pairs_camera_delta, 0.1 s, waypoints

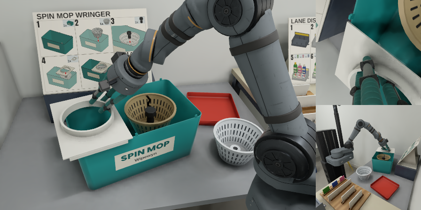R -186 -6 813, -61 46 64, 79 36 49, 31. Camera 691, 2 -80 -59

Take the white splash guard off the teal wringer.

position x=-1 y=+0 z=-1 rotation rx=-0.1 ry=-0.1 rz=+0.2 grip=-1
